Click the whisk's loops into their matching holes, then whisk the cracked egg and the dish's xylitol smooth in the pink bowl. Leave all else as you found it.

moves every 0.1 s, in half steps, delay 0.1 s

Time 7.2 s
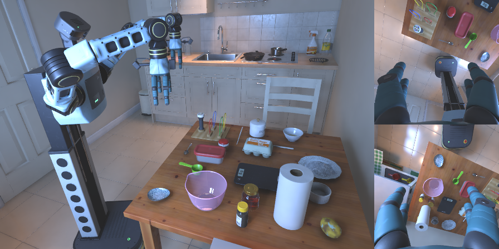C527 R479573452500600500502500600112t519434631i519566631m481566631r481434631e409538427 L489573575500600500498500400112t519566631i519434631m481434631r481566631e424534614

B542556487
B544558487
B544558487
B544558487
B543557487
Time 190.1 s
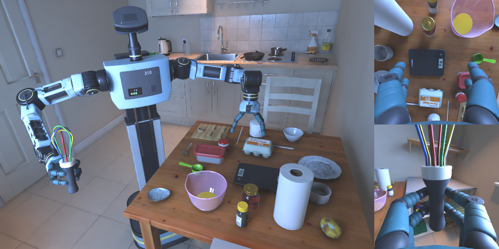C527 R387628408572500430430495428021t519481630i519518630m481519630r481481630e314590504 L559628472494598483406500534112t519566632i519434631m481434631r481567631e557589556

Ri501457469m501456468r501543469
Ri501457468m501456467r501543469
Ri501457468m501456467r501543469
Ri501457468m501456467r501543469
Ri501457469m501456468r501543469
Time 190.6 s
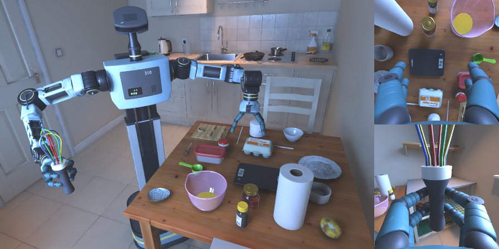C527 R385628407571500429429500429021t519481630i519519630m481519630r481481630e314590505 L559628472494598483406500534112t519566632i519434631m481434631r481567631e557589556

Ri501457469m501456468r501543469
R502498504i501457469m501456468r501543469
Ri501457468m501456467r501543469
Ri501457468m501456467r501543469
Ri501457469m501456468r501543469
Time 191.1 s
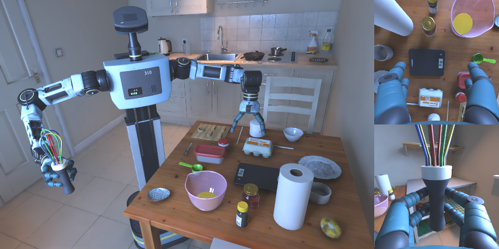C527 R385628408571500429429500429021t519481630i519519630m481519630r481481630e314591505 L559628472494598483406500534112t519566632i519434631m481434631r481567631e557589556

Ri501457469m501456468r501543469
Ri501457469m501456468r501543469
Ri501457469m501456468r501543469
Ri501457469m501456468r501543469
Ri501457469m501456468r501543469 B497501503
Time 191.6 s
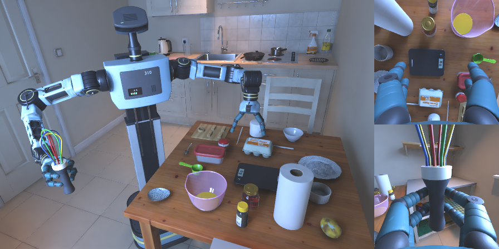C527 R385628408571500429429500429021t519481630i519519630m481519630r481481630e314591505 L559628472494598483406500534112t519566632i519434631m481434631r481567631e557589556

Ri501457469m501456468r501543469 B489503513
Ri501457469m501456468r501543469 B477507526
Ri501457469m501456468r501543469 B464510540
Ri501457469m501456468r501543469 B453513552
Ri501457469m501456468r501543469 B445514562
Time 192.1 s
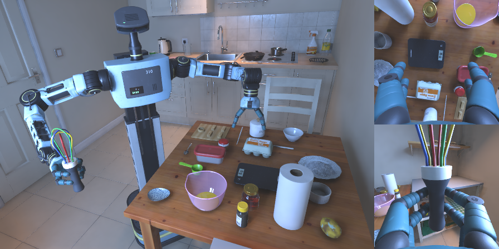C527 R397629415577500436436500423021t519481630i519519630m481519630r481481630e319591508 L565628494496598483403500525112t519566632i519434631m481434631r481567631e555589585

Ri501457469m501456468r501543469 B439516568
Ri501457469m501456468r501543469 B436516572
Ri501457469m501456468r501543469 B436516572
Ri501457469m501456468r501543469 B438515570
Ri501457469m501456468r501543469 B443514564
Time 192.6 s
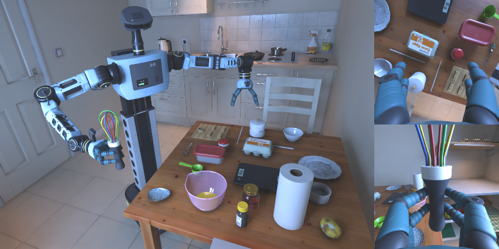C527 R431628449591500459459500409021t519481630i519519630m481519630r481481630e330591514 L571628570500598482400500498112t519566632i519434631m481434631r481567631e539589648

Ri501457469m501456468r501543469 B451513556
Ri501457469m501456468r501543469 B461511545
Ri501457469m501456468r501543469 B472508532
Ri501457469m501456468r501543469 B484504517
Ri501457469m501456468r501543469 B494506508
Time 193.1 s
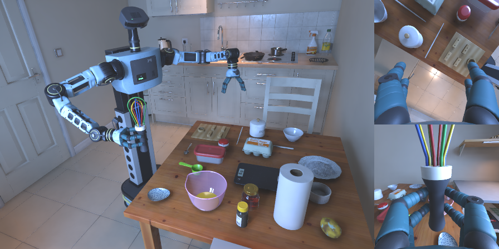C527 R445628469596499472472499404021t519481630i519519630m481519630r481481630e336590519 L566628609503598482401500484112t519566632i519434631m481434631r481567631e523589682

Ri501457469m501456468r501543469 B497516511
Ri501457469m501456468r501543469 B494530519
Ri501457469m501456468r501543469 B491537524
Ri501457469m501456468r501543469 B492534522
Ri501457469m501456468r501543469 B495520513
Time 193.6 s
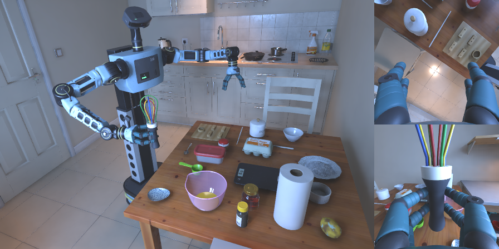C527 R462628485598500479479499402021t519481630i519519630m481519630r481481630e348591528 L573628633504598482403500477112t519566632i519434631m481434631r481567631e525589702

Ri501457469m501456468r501543469
Ri501457469m501456468r501543469
Ri501457469m501456468r501543469
Ri501457469m501456468r501543469
Ri501457469m501456468r501543469
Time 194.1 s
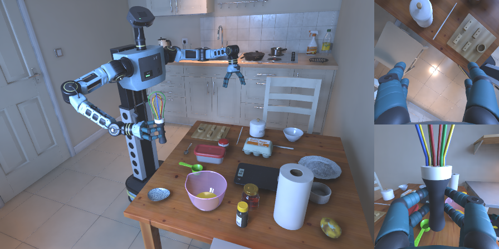C527 R462629484598500479479500402021t519481630i519519630m481519630r481481630e350591528 L573628633504598483403500477112t519566632i519434631m481434631r481567631e526589704

Ri501457469m501456468r501543469
Ri501457469m501456468r501543469
Ri501457469m501456468r501543469
Ri501457469m501456468r501543469
Ri501457469m501456468r501543469
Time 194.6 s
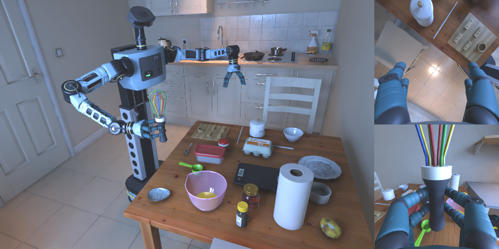C527 R462629486598500479479500402021t519481630i519519630m481519630r481481630e350591529 L573628634504598483403500477112t519566632i519434631m481434631r481567631e526589704

Ri501457469m501456468r501543469
Ri501457469m501456468r501543469
Ri501457469m501456468r501543469
R499498504i501457469m501456468r501543469
R503500518500498500500i501457469m501456468r501543469e500510503
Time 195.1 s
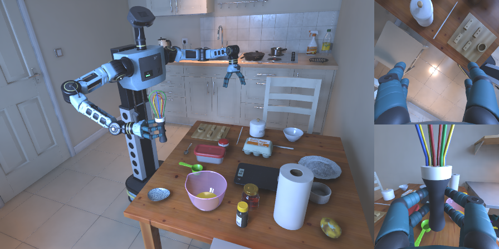C527 R463628486598500479479500402021t519481630i519519630m481519630r481481630e350591529 L573628634504598482403500477112t519566632i519434631m481434631r481567631e526589704

R513504538500496500500i501457469m501456468r501543469e495520509
R525510568500492500500i501457469m501456468r501543469e497528510
R536514596500488500500i501457469m501456468r501543469
R543518616500486500500i501457469m501456468r501543469
R547520627500484500500i501457469m501456468r501543469
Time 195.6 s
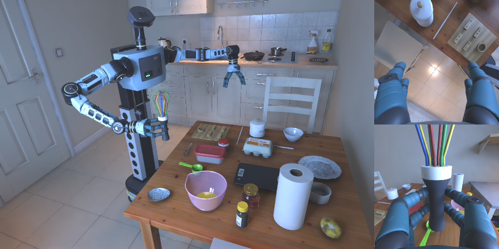C527 R467630496599500483483500401021t519481630i519519630m481519630r481481630e349596531 L573628634504598482403500477112t519566632i519434631m481434631r481567631e526590704

R549520631500484500500i501457469m501456468r501543469
R549520634500482500500i501457469m501456468r501543469
R551520635500482500500i501457469m501456468r501543469
R551520635500482500500i501457469m501456468r501543469
R551520635500482500500i501457469m501456468r501543469
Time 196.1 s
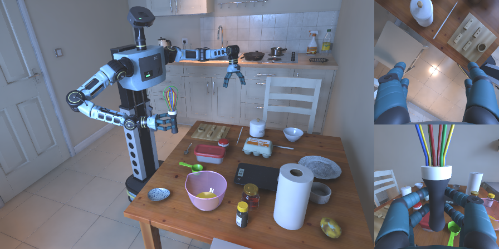C527 R478635524600500494494500400021t519481630i519519630m481519630r481481630e351610536 L573628634504598483403500477112t519566632i519434631m481434631r481567631e526590704

R551520635500482500500i501457469m501456468r501543469
R548522636500482500500i501457469m501456468r501543469
R548522636500482500500i501457469m501456468r501543469
R548522636500482500500i501457469m501456468r501543469
R551520635500482500500i501457469m501456468r501543469
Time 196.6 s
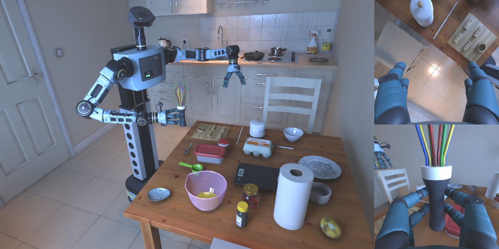C527 R487639547600500504504500400021t519481630i519519630m481519630r481481630e357626546 L573628634504598483403500477112t519566632i519434631m481434631r481567631e526590704

R551520635500482500500i501457469m501456468r501543469
R549522634500482500500i501457469m501456468r501543469
R549522634499482502500i501457469m501456468r501543469
R549522634500482503500i501457469m501456468r501543469
R549522634500482503500i501457469m501456468r501543469
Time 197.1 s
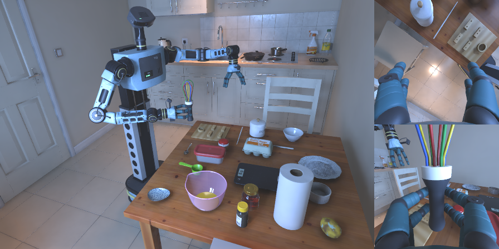C527 R498644575599500515515499401021t519481630i519519630m481519630r481481630e368638558 L573628634504598482403500477112t519566632i519434631m481434631r481567631e526590704

R549524631502482501500i501457469m501456468r501543469
R545530626500482500500i501457469m501456468r501543469
R542542611500484500500i501457469m501456468r501543469
R537566586i501457469m501456468r501543469
R529590559i501457469m501456468r501543469
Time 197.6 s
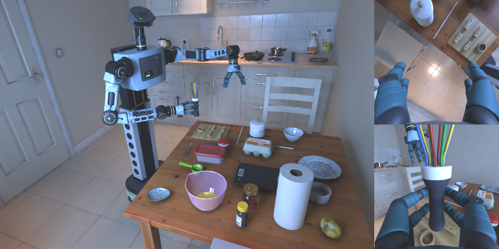C527 R507650597597500525525500403021t519481630i519519630m481519630r481481630e380644566 L573628635504598482403500477112t519566632i519434631m481434631r481567631e526590704

R522610533500496500500i501457469m501456468r501543469
R517612517i501457469m501456468r501543469
R511596506i501457469m501456468r501543469
R507570501i501457469m501456468r501543469
R503540500i501457469m501456468r501543469
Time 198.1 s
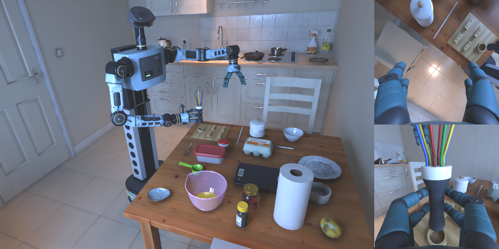C527 R512669603596499527527500404021t519481630i519519630m481519630r481481630e391645564 L573628634504598482403500477112t519566632i519434631m481434631r481567631e526590704

R500520500i501457469m501456468r501543469
Ri501457469m501456468r501543469
Ri501457469m501456468r501543469
Ri501457469m501456468r501543469
R497498500i501457469m501456468r501543469
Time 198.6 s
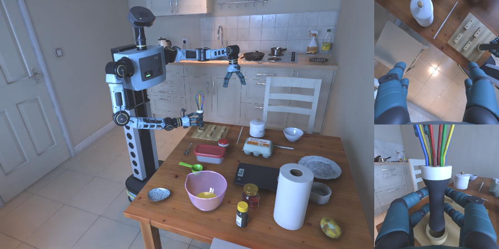C527 R512673603596500527527500404021t519481630i519519630m481519630r481481630e392645563 L573628634504598482403500477112t519566632i519434631m481434631r481567631e526590704

Ri501457469m501456468r501543469
Ri501457469m501456468r501543469
R498502499i501457469m501456468r501543469
R498508499i501457469m501456468r501543469
R498516499t499529484i501457469m501456468r501543469
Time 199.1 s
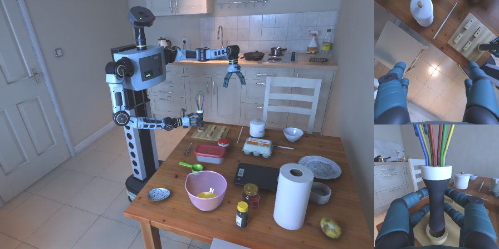C527 R512673603596500527527500404021t519481630i519519630m481519630r481481630e392645563 L573628634504598482403500477112t519566632i519434631m481434631r481567631e526590704

R498522499i501457469m501456468r501543469
R498528499500500503500i501457469m501456468r501543469
R498528499i501457469m501456468r501543469
R498528499i501457469m501456467r501543469
R497524500i501457469m501456467r501543469
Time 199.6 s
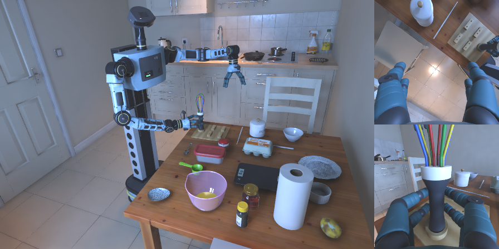C527 R512678603596501527527500404021t518481630i519518630m481519630r481482630e395645563 L573628634504598482403500477112t519566632i519434631m481434631r481567631e526590704

R497518500i501457469m501456468r501543469
Ri501457469m501456468r501543469
Ri501457469m501456468r501543469
Ri501457469m501456467r501543469
hold
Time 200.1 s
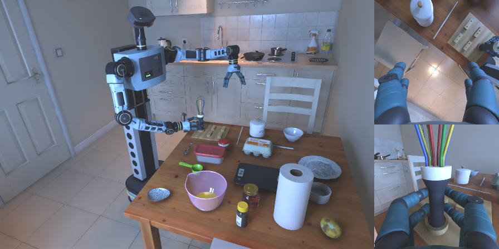C527 R512681603596501527527500404021t518481630i519518630m481519630r481482630e396645564 L573628634504598482403500477112t519566632i519434631m481434631r481567631e526590704

hold
hold
hold
R497498498
hold
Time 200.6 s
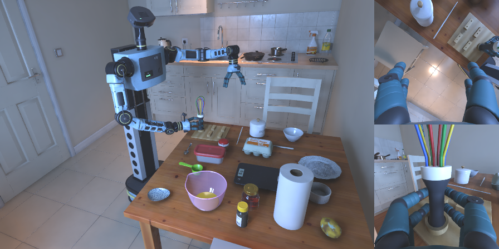C527 R512681603596501527527500404021t518481630i519518630m481519630r481482630e396645564 L573628634504598482403500477112t519566632i519434631m481434631r481567631e526590704

hold
hold
Rt501520491i501469483m501468482r501531483
Rt500505498i500492497m500492497r500508497
Rt500499500i500502500m500502500r500499500
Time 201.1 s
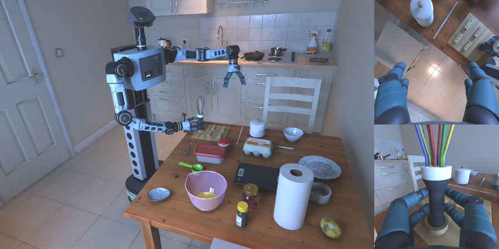C527 R512681603596501527527500404021t518481630i519519630m481519630r481481630e396645563 L573628634504598482403500477112t519566632i519434631m481434631r481567631e526590704

Rt499497500i500503500m500503500r500497500
Rt500494500i500506500m500506500r500493500
Rt500479500i500521500m500521500r500479500
Rt501473501i500527501m500526501r500473501
Rt501480501i500521501r500479501
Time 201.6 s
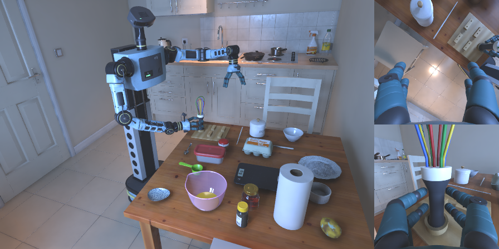C527 R512681603596501527527500404059t518461631i519537631m481537631r481463631e396645563 L573628634504598482403500477112t519566632i519434631m481434631r481567631e526590704

Rm500511500r500489500
hold
hold
hold
hold
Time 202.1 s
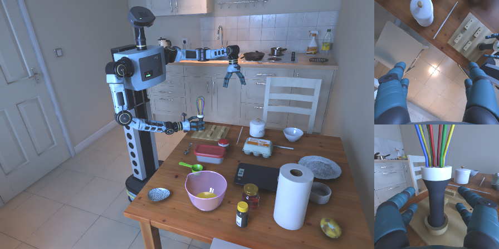C527 R512681603596501527527500404079t519452631i519548631m481547631r481452631e396645563 L573628634504598482403500477112t519566632i519434631m481434631r481567631e526590704

hold
hold
hold
R494500498
R481500495
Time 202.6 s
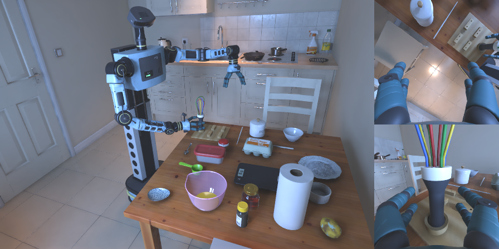C527 R512681603596501527527500404079t519452631i519548631m481547631r481452631e396645563 L573628634504598482403500477112t519566632i519434631m481434631r481567631e526590704

R466500491e472496493
R446500485e454494487
R431496481e441490481
R422488479e430486475
R419472479e422480473
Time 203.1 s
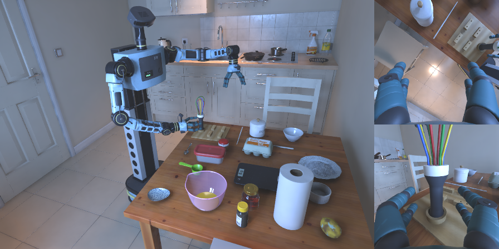C527 R504681600596501527527500404079t519452631i519548631m481547631r481452631e387644561 L573628634504598482403500477112t519566632i519434631m481434631r481567631e526589704

R421446478e413472471
R422420479e407466472
R427402480e405460475
R433398482e414458480
R446412488e430462485
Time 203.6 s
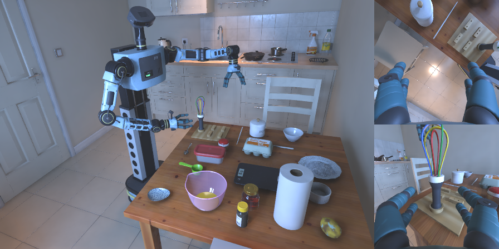C527 R488667596596502527527501404079t519452631i519548631m481548631r481452631e369638556 L573628634504598482403500477112t519566632i519434631m481434631r481567631e526589704

R461434492e452472490
Re475484493
hold
R494492498500500497500
hold
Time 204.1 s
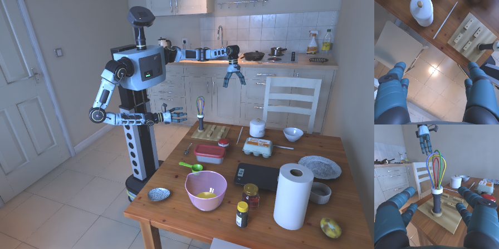C527 R483659595596501527527500404079t519452631i519548631m481548631r481452631e362634555 L573628634504598482403500477112t519566632i519434631m481434631r481567631e526589704

hold
hold
hold
hold
hold
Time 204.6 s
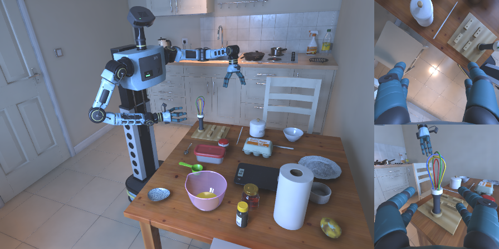C527 R483659595596501527527500404079t519452631i519548631m481548631r481452631e362634554 L573628634504598482403500477112t519566632i519434631m481434631r481567631e526589704

hold
hold
hold
hold
hold
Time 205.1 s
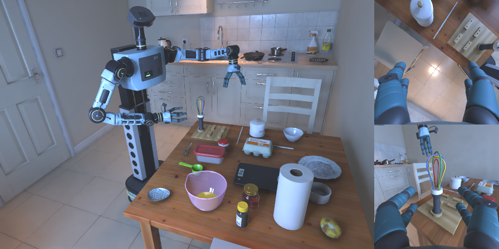C527 R483659595596501527527500404079t519452631i519548631m481548631r481452631e362634554 L573628634504598482403500477112t519566632i519434631m481434631r481567631e526589704

hold
hold
hold
hold
hold
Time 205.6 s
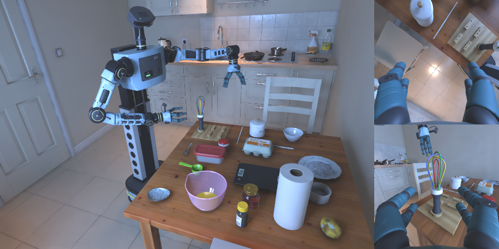C527 R483659595596501527527500404079t519452631i519548631m481548631r481452631e362634554 L573628634504598482403500477112t519566632i519434631m481434631r481567631e526589704

done
